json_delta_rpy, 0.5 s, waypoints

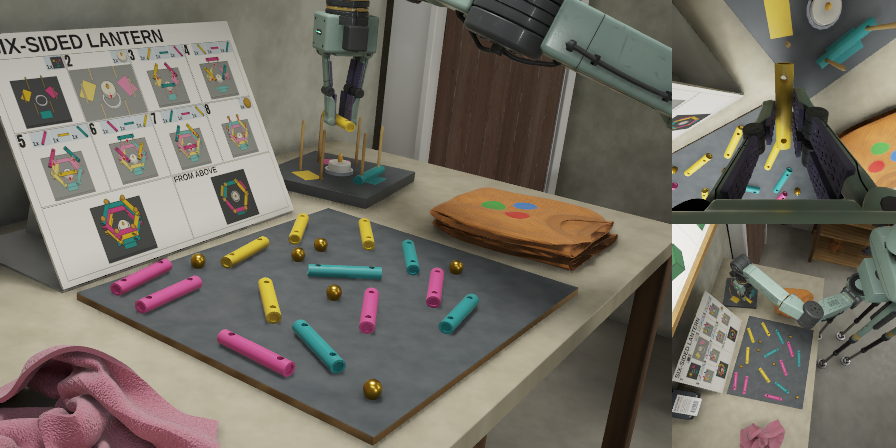R 798 -50 146, -1 0 -100, -71 -70 1, 16. Base. Camera 365 1150 415, 31 -89 -33, -93 -36 8

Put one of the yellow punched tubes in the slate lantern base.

{"arm": {"position": {"x": 62.2, "y": -62.3, "z": -9.4}, "rotation": {"roll": 0.1, "pitch": -0.6, "yaw": 9.2}, "grip": 0.10}, "base": {"forward": 0.0, "left": 0.2, "turn_left": 0.0}}
